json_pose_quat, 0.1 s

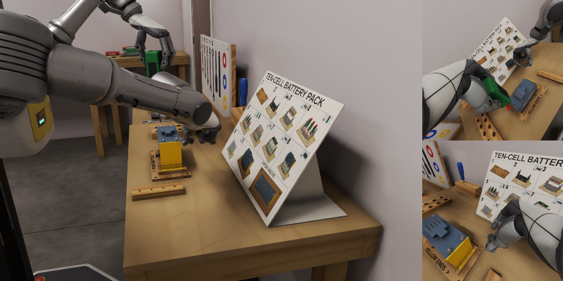R 545 -201 116, -13 49 -86, 97 26 0, 5, tips 17 35 122, 18 66 124, 7 46 80, -11 43 71. L 462 -14 297, 0 -1 -100, -91 41 0, 36, tips 14 -24 134, 25 -76 135, 7 -76 135, -12 -70 131. Base. Camera 419 -1038 448, 18 91 -36, 98 -21 -2
{"right": {"position": [0.545, -0.201, 0.116], "rotation": [0.207, -0.589, -0.765, -0.158], "gripper": 0.005, "thumb": [0.017, 0.035, 0.122], "index": [0.018, 0.066, 0.124], "middle": [0.007, 0.046, 0.080], "ring": [-0.011, 0.043, 0.071]}, "left": {"position": [0.462, -0.014, 0.297], "rotation": [0.001, 0.543, -0.840, 0.004], "gripper": 0.036, "thumb": [0.014, -0.024, 0.134], "index": [0.025, -0.076, 0.135], "middle": [0.007, -0.076, 0.135], "ring": [-0.012, -0.070, 0.131]}, "base": [0.000, 0.000, 0.000]}

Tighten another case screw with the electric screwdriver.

{"right": {"position": [0.545, -0.200, 0.116], "middle": [0.007, 0.047, 0.080]}, "left": {"position": [0.462, -0.035, 0.309], "rotation": [0.002, 0.536, -0.844, 0.003], "gripper": 0.021, "thumb": [0.017, -0.057, 0.124], "index": [0.023, -0.056, 0.130], "middle": [0.007, -0.066, 0.132], "ring": [-0.011, -0.067, 0.130]}}
